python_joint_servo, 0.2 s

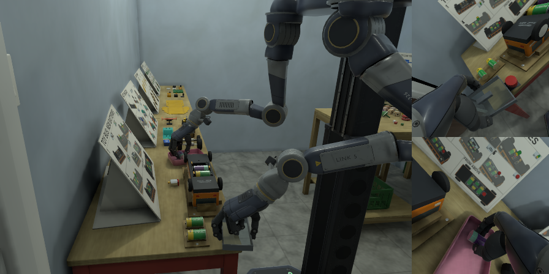R joints 76 5 -46 82 32 -60 -53, 436 -331 29, 0 0 -100, 97 24 0, 21, tips 14 28 124, 23 64 125, 6 64 125, -10 43 57, -22 42 52. L joints -55 -44 35 107 14 -35 17, 324 242 47, 0 0 -100, -98 18 0, 68, tips 16 -6 124, 23 -89 126, 7 -89 125, -10 -43 56, -22 -42 51. Torso joints 721. Base. Camera 496 844 530, -13 -93 -34, -99 13 2
right.servo_j([1.327, 0.079, -0.809, 1.435, 0.560, -1.053, -0.926])
right.gripper.move(0.021)
right.move_thumb(0.014, 0.028, 0.124)
right.move_index(0.023, 0.064, 0.125)
right.move_middle(0.006, 0.064, 0.125)
right.move_ring(-0.010, 0.043, 0.057)
right.move_little(-0.022, 0.042, 0.052)
left.servo_j([-0.965, -0.767, 0.605, 1.873, 0.244, -0.606, 0.295])
left.gripper.move(0.068)
left.move_thumb(0.016, -0.006, 0.124)
left.move_index(0.023, -0.089, 0.126)
left.move_middle(0.007, -0.089, 0.125)
left.move_ring(-0.010, -0.043, 0.056)
left.move_little(-0.022, -0.042, 0.051)
torso.move(0.721)
base.move(0.000, 0.000, 0.000)

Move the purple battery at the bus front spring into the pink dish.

right.servo_j([1.325, 0.078, -0.806, 1.415, 0.566, -1.034, -0.939])
right.gripper.move(0.006)
right.move_thumb(0.016, 0.045, 0.119)
right.move_index(0.022, 0.055, 0.122)
right.move_middle(0.006, 0.055, 0.121)
right.move_ring(-0.010, 0.043, 0.056)
left.gripper.move(0.053)
left.move_thumb(0.019, -0.054, 0.111)
left.move_index(0.020, -0.063, 0.123)
left.move_middle(0.006, -0.064, 0.120)
left.move_ring(-0.011, -0.042, 0.056)
base.move(0.000, 0.000, 0.001)
